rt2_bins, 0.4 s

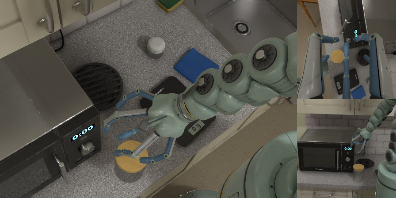R 376 -258 307, 52 -19 -83, -61 -76 -20, 91, tips 0 -48 191, 46 -15 192, 42 58 192, 20 -28 161, -69 -22 192. Camera 514 20 1114, -25 -39 -89, -93 34 11

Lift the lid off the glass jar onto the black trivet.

0 108 126 97 155 115 156 125 128 128 128 128 128 128 128 128 128 129 126 121 128 128 128
